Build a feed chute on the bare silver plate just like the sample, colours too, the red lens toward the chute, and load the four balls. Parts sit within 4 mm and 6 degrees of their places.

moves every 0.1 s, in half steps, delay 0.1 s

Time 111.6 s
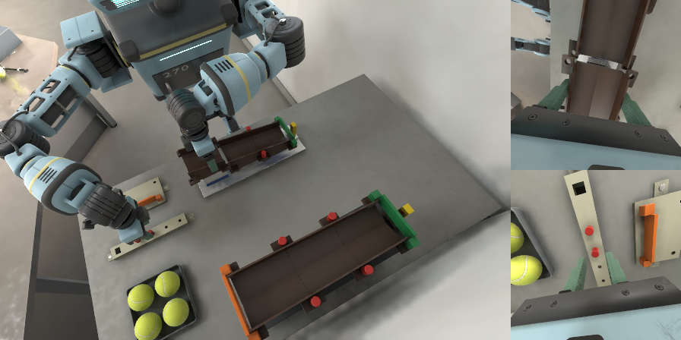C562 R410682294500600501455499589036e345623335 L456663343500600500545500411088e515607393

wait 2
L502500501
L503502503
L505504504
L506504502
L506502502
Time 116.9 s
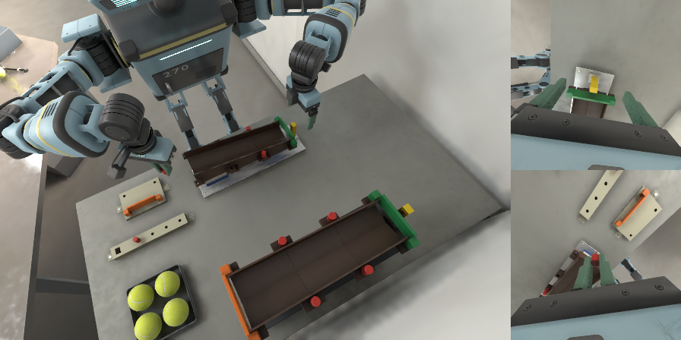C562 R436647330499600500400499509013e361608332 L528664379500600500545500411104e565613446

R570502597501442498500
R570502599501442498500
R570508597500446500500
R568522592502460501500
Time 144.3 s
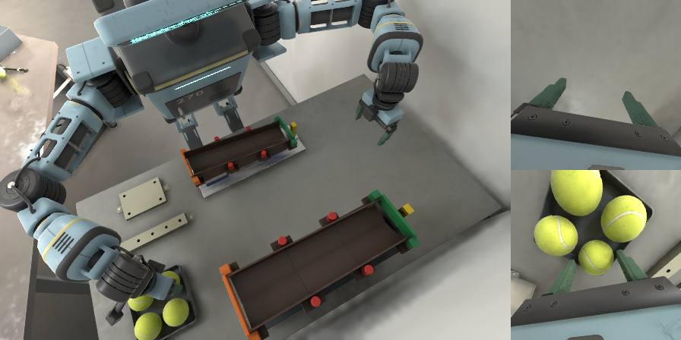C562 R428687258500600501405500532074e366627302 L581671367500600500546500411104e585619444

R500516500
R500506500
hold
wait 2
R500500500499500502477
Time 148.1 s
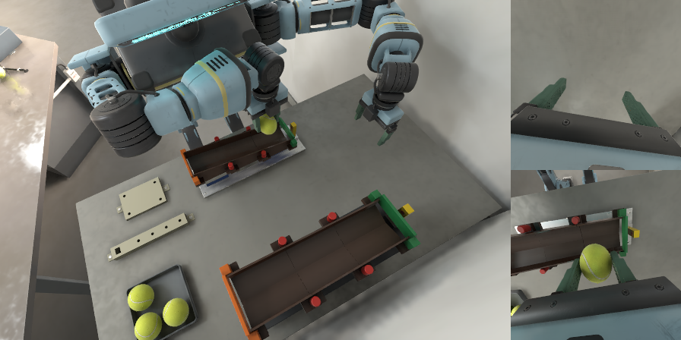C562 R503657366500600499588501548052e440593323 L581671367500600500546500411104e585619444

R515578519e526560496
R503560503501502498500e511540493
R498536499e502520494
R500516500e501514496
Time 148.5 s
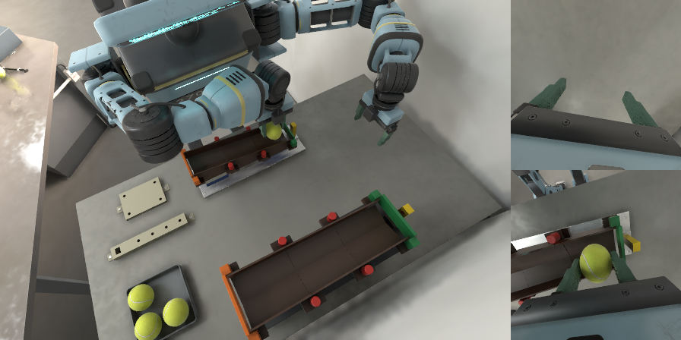C562 R505670369500600500589500545052e444602323 L581671367500600500546500411104e585619444

R501506498e499504497
hold
hold
hold
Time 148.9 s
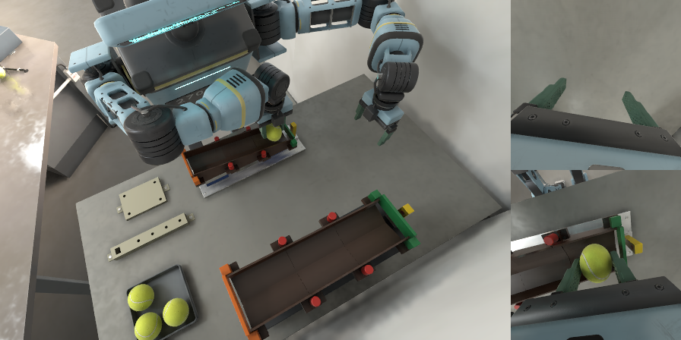C562 R505671369500600500589500545052e444603322 L581671367500600500546500411104e585619444

hold
R498512499
R499526497
R501526498
R501518498
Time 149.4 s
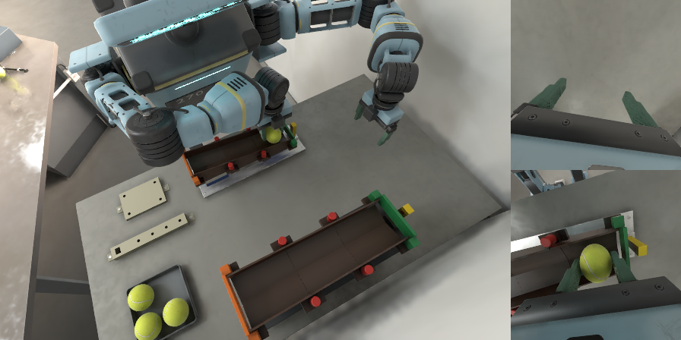C562 R504675368500600500589500545052e444604322 L581671367500600500546500411104e585619444

R500510500
hold
hold
hold
R500500500500500500521
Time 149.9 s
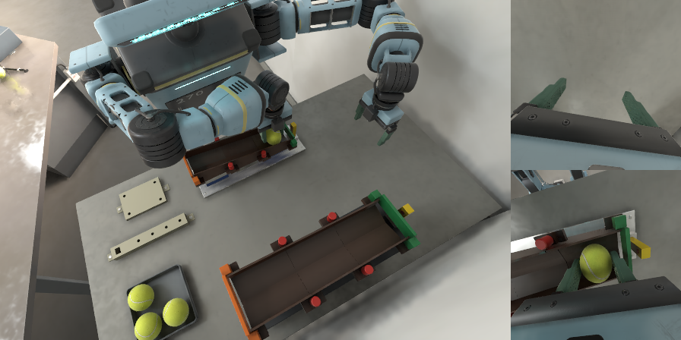C562 R504677368500600500589500545052e445606322 L581671367500600500546500411104e585619444

hold
R500498500
hold
hold
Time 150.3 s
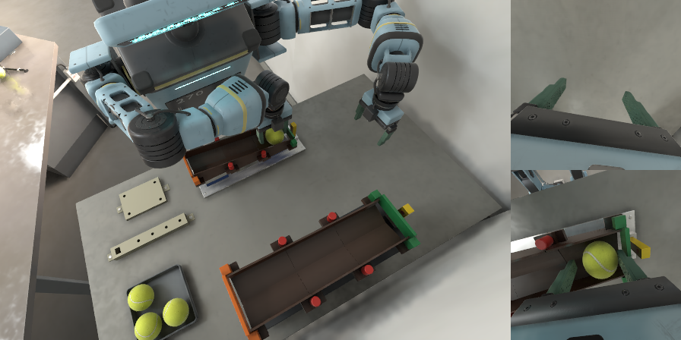C562 R505676368500600500589500545073e445606322 L581671367500600500546500411104e585619444

hold
hold
hold
R498492499
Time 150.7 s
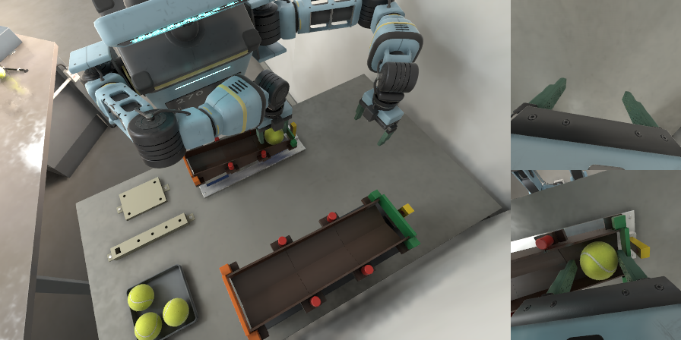C562 R505676368500600500589500545074e445606322 L581671367500600500546500411104e585619444

R498478499
R500470500
R500474500
R500480500
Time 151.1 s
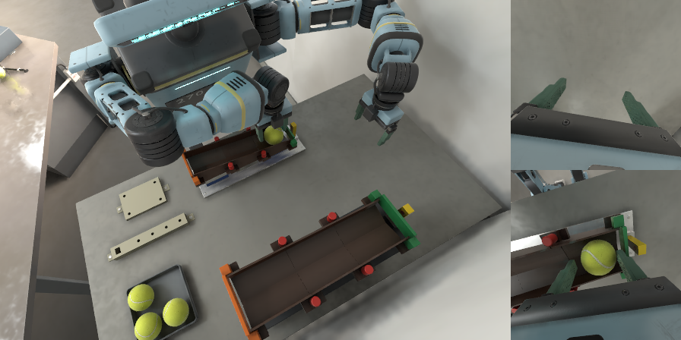C562 R504672368500600500589500545073e444603322 L581671367500600500546500411104e585619444

R500486500
R500490500
R500492500
R500492500
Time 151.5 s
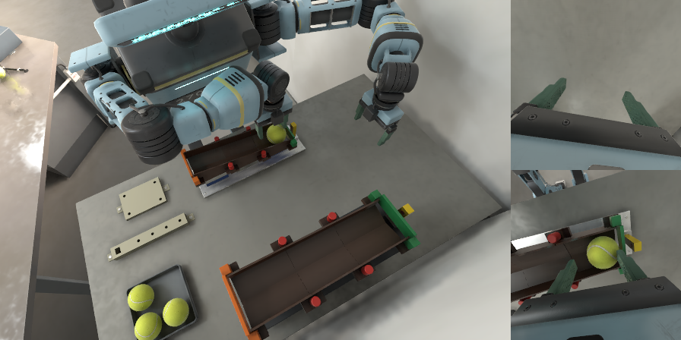C562 R504669368500600500589500545073e444602322 L581671367500600500546500411104e585619444

R500492500
R500492500
hold
hold
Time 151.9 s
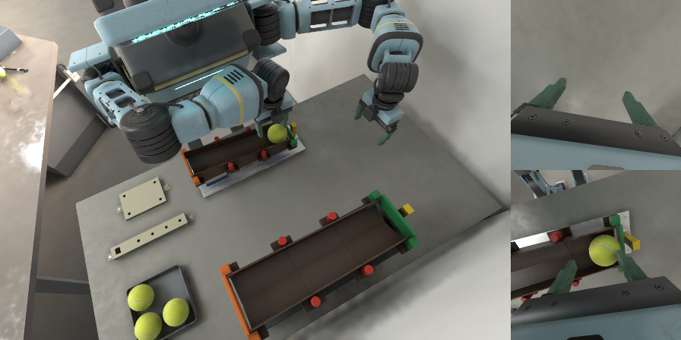C562 R504667368500600500589500545073e443601322 L581671367500600500546500411104e585619444

hold
R497480497
R492460487500498500500
R472452462500496500500
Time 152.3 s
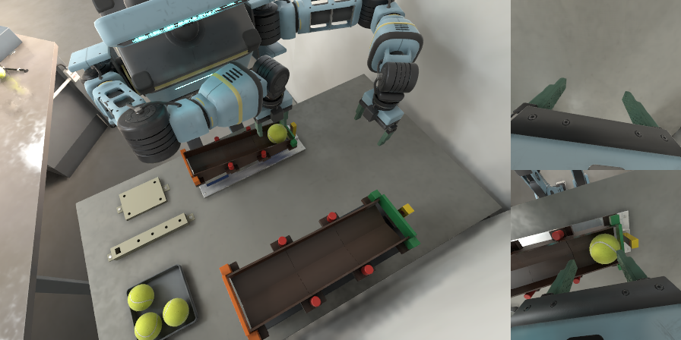C562 R504663367500600500589500545073e442599322 L581671367500600500546500411104e585619444

R455454438500494500500
R440466418500490500500
R434480410500484500500
R431492405500482500500
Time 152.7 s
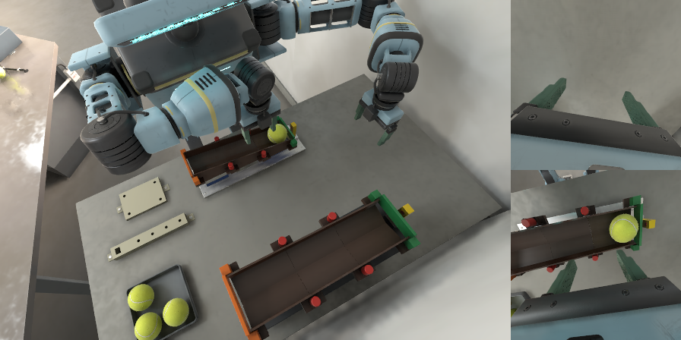C562 R492655351501600500585499552073e425597311 L581671367500600500546500411104e585619444

R431498405500482500500
R431500405499482502500
R431500407499482502500e406514473
R431500405498482499500e407510482
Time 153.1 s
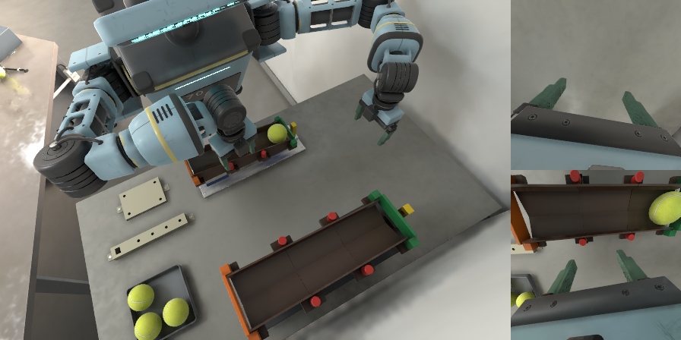C562 R477655330500600501577499563073e404601303 L581671367500600500546500411104e585619444

R431500405498482499500
R431500407499482502500
R431500407499482502500
R433500406500482500500
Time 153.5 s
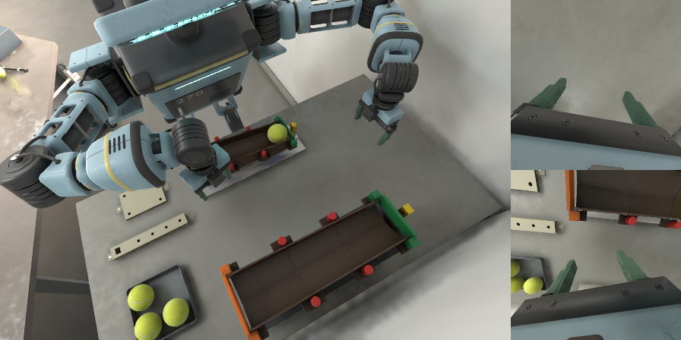C562 R463655312500600500569500572073e389603301 L581671367500600500546500411104e585619444

R431500405498482499500
R433500406498480499500e439508508
R434500404500480500500
R439498401500482500500
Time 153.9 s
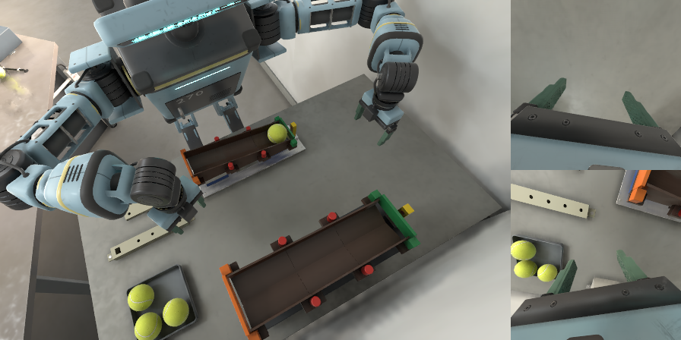C562 R447655289501600501557499582073e371608302 L581671367500600500546500411104e585619444

R444500399497482501500
R453500395497482501500
R463500392500482500500
R481502387498482499500
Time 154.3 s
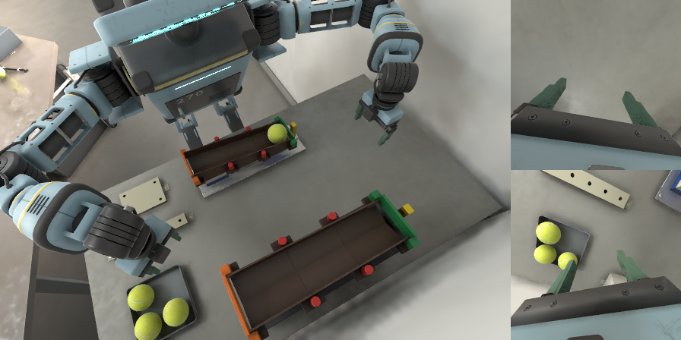C562 R436655266501600501545499589073e369610302 L581671367500600500546500411104e585619444

R495510387498482499500
R505534397497484501500
R508562414497486501500
R509580444
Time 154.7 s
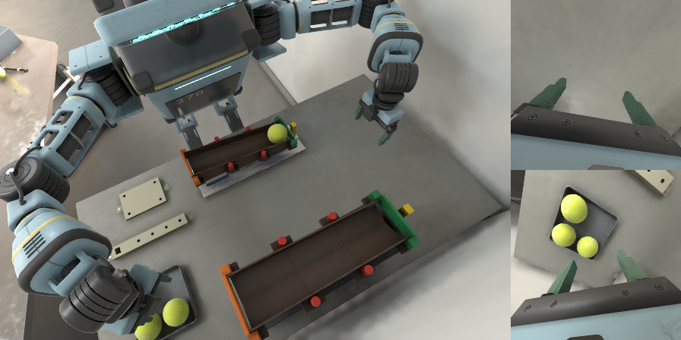C562 R436660246500600501535499594073e379612300 L581671367500600500546500411104e585619444

R506582473498496499500
R505562491
R503538497
hold
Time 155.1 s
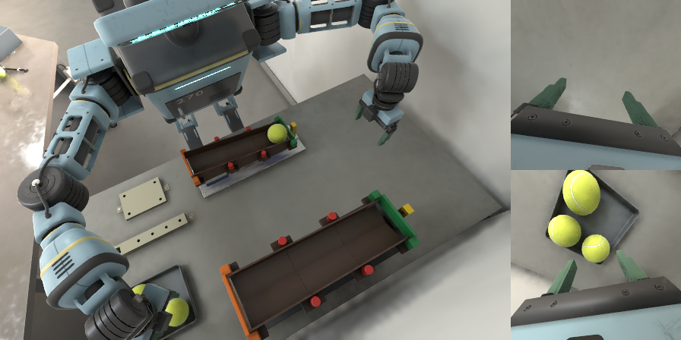C562 R436675241500600501532499595073e386620299 L581671367500600500546500411104e585619444

R502504501
hold
hold
hold
R500518500
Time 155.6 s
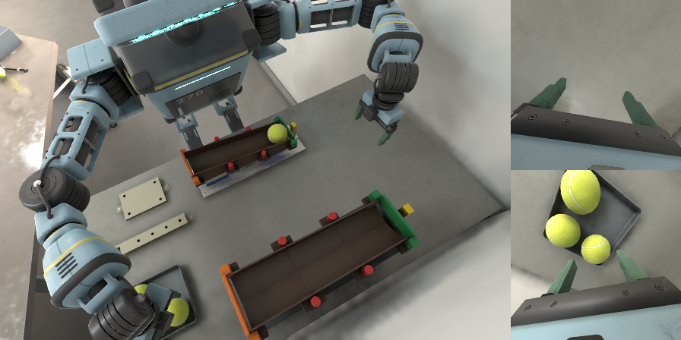C562 R437676241500600500532500595073e386621299 L581671367500600500546500411104e585619444

R500538500
R500550500e500516500
R500550500
R500540500
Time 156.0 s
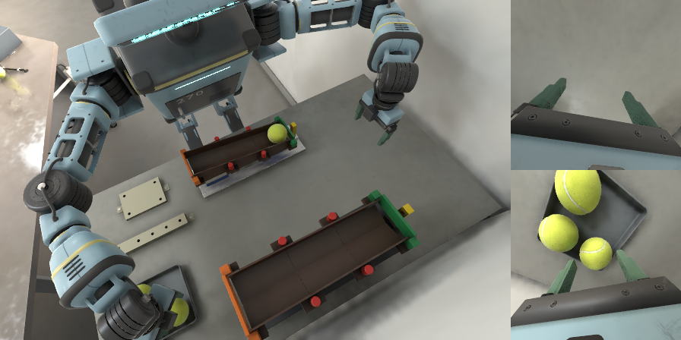C562 R437684241500600501532499595073e386624298 L581671367500600500546500411104e585619444

R500530500
R500516500
hold
hold
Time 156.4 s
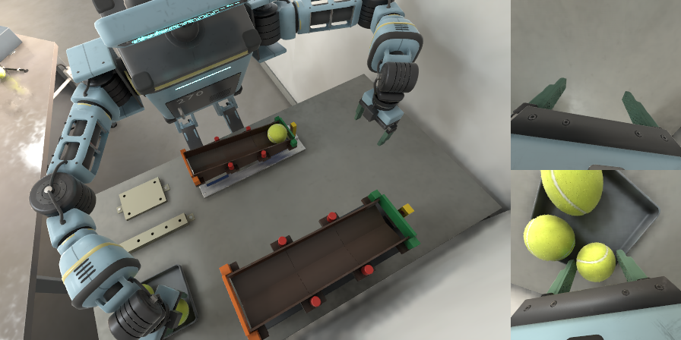C562 R437689241500600500532499595073e386626298 L581671367500600500546500411104e585619444

hold
hold
R500500500500500500477
hold
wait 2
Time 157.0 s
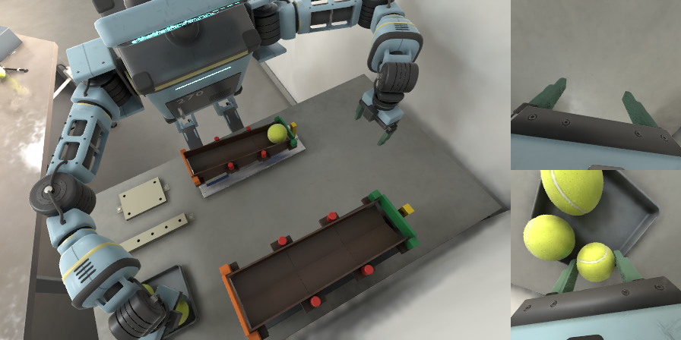C562 R437689241500600500532499595059e386626298 L581671367500600500546500411104e585619444

R500490500
R500474500
R500452500
R500432500
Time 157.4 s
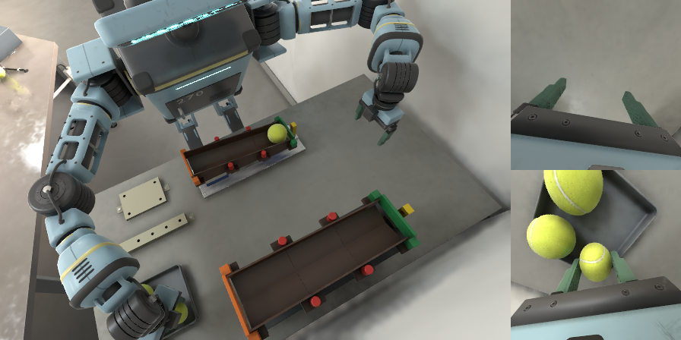C562 R437686241500600500532499595052e386624298 L581671367500600500546500411104e585619444

R499414502
R501396504500502500500
R505386512500506500500
R507388525500510500500
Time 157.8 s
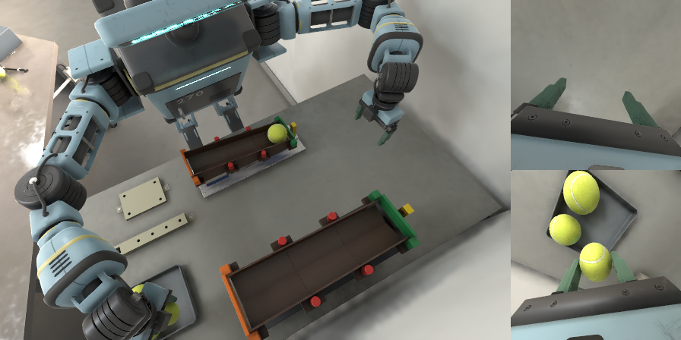C562 R437666241501600500533500594052e385614299 L581671367500600500546500411104e585619444

R514406550502512501500
R520432577502516501500
R528462597500520500500e462478507
R534486607500520500500e464486508
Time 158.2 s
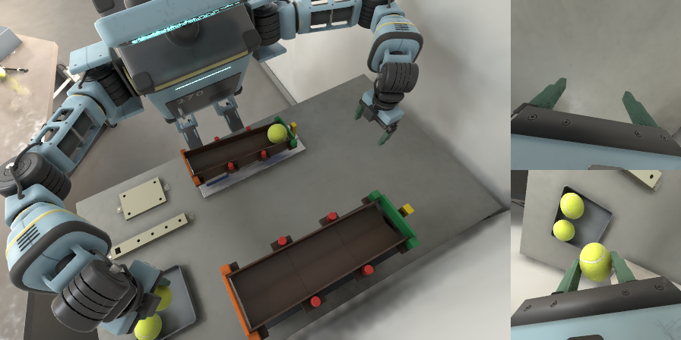C562 R440648254501600500543500590052e379607301 L581671367500600500546500411104e585619444

R541498609502520501500e482490505
R546504609502520501500e495492503
R550502610502520501500e506490502
R550502608502520501500e519490500
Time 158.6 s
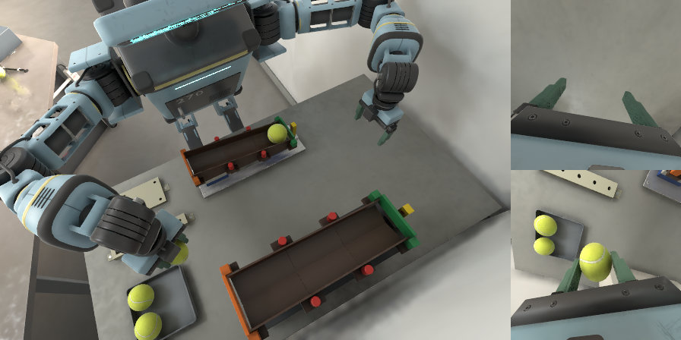C562 R449647277500600499556501583052e377604302 L581671367500600500546500411104e585619444

R552502608503520499500e525488500
R555500607503520499500
R553500607502520501500
R555502605502520501500
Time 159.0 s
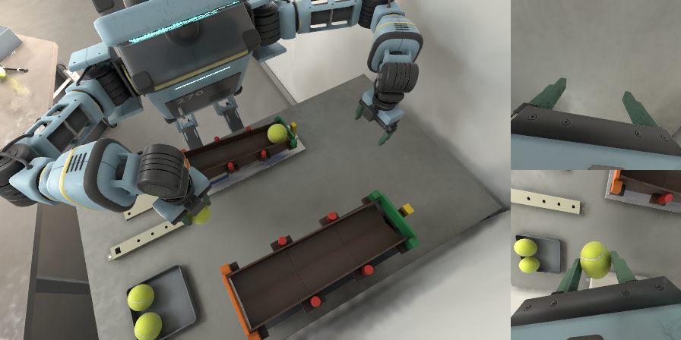C562 R458647298500600499567500574052e382602302 L581671367500600500546500411104e585619444

R553502605502520501500
R553500607503520499500
R553500607501520498500e569470515
R553500605500520500500
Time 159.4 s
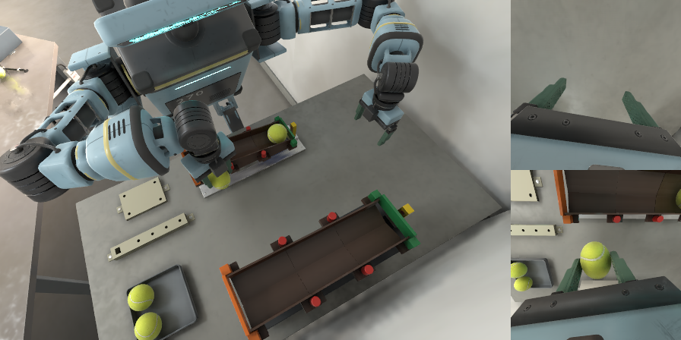C562 R471647323501600500579500562052e399596304 L581671367500600500546500411104e585619444

R553502605502520501500
R551506604502518501500
R550516602502516501500
R549530599501514498500
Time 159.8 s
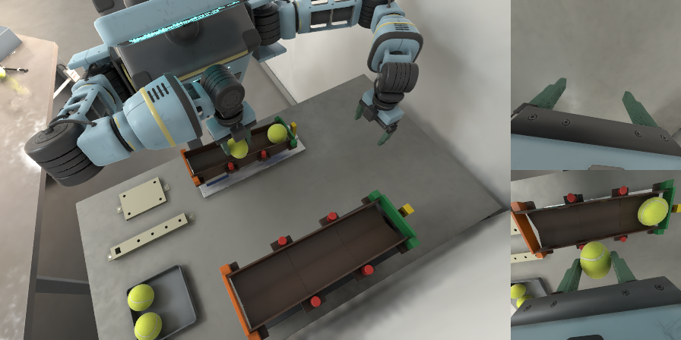C562 R483648346500600500587500550052e418592310 L581671367500600500546500411104e585619444

R540554580501510498500
R525584548
R511592518
R503578503
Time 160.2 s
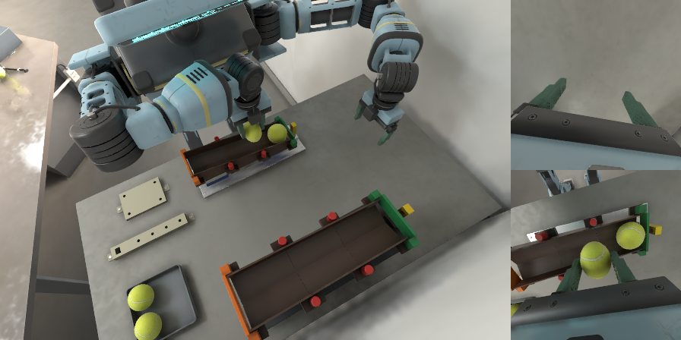C562 R490662361500600500589500545052e430597314 L581671367500600500546500411104e585619444

R500556500
R500536500e506512500
R500520500
hold
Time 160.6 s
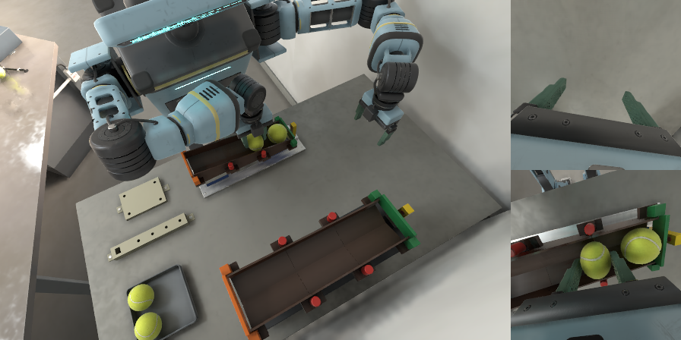C562 R490673361501600500589500545052e432601313 L581671367500600500546500411104e585619444

hold
hold
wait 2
R500500500500500500521
hold
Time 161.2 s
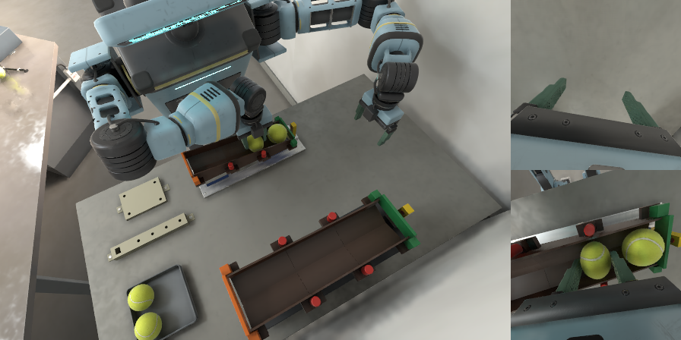C562 R490674361501600500589499545052e431601313 L581671367500600500546500411104e585619444

hold
hold
hold
hold
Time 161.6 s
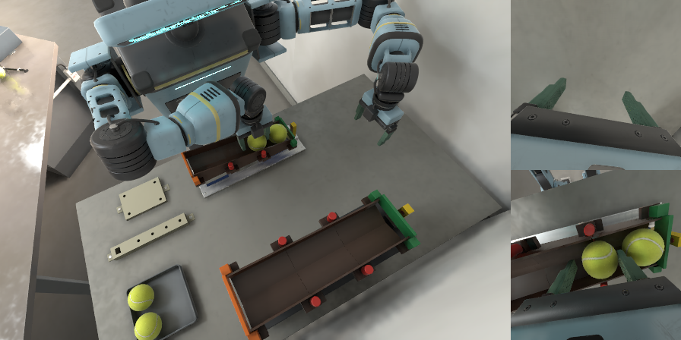C562 R490674361501600500589499545073e431601313 L581671367500600500546500411104e585619444

hold
hold
R498492499
R498476499
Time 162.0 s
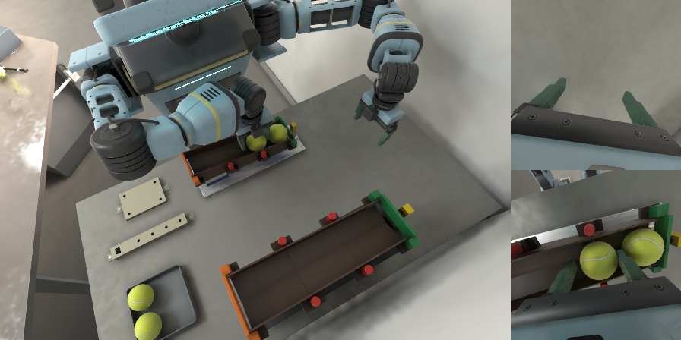C562 R490673361501600500589499545073e431601313 L581671367500600500546500411104e585619444

R500468500
R500472500
R500480500
R500486500
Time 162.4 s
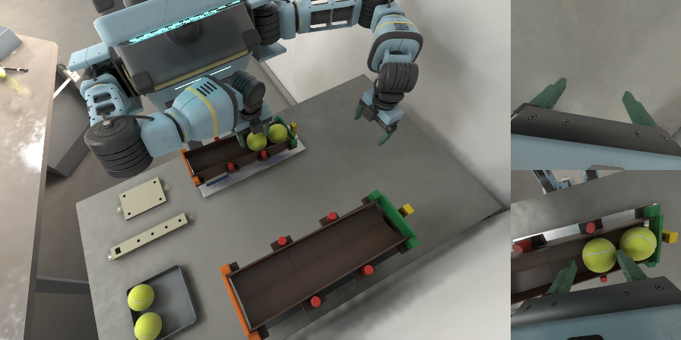C562 R490668361501600500589499545073e430598314 L581671367500600500546500411104e585619444

R501490498
R501492498
R500492500
R499492502
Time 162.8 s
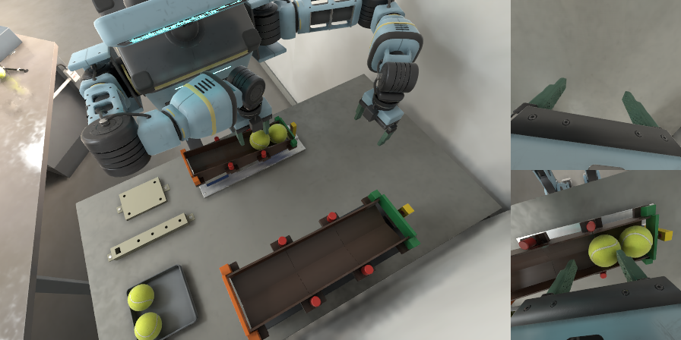C562 R490666361501600500589499545073e430598314 L581671367500600500546500411104e585619444

R499482497
R493466489
R477458468
R455460438
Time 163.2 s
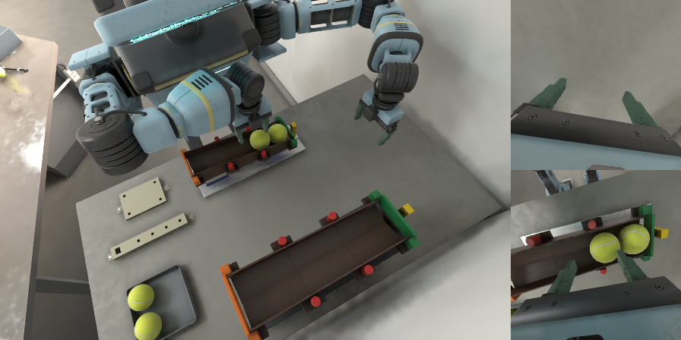C562 R489661360501600500589499545073e428595313 L581671367500600500546500411104e585619444

R440470412
R430482401
R429492400e394508471
R429498400
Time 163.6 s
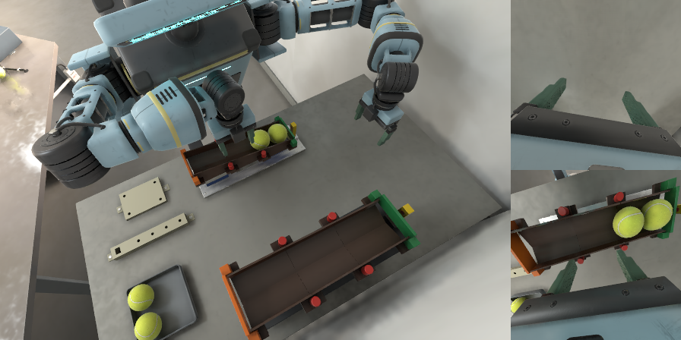C562 R475654340501600500589499545073e403595304 L581671367500600500546500411104e585619444

R429500400
R429500400
R429500398
R429500398
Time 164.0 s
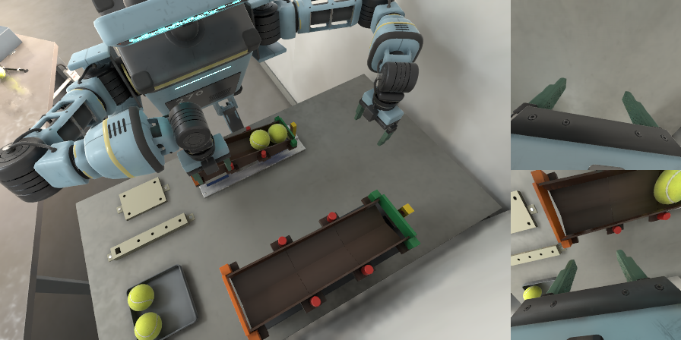C562 R460654318501600501589499545073e382601302 L581671367500600500546500411104e585619444

R429500400497502501500e422514509
R429500400e431512512
R430500401e440514513
R429500398
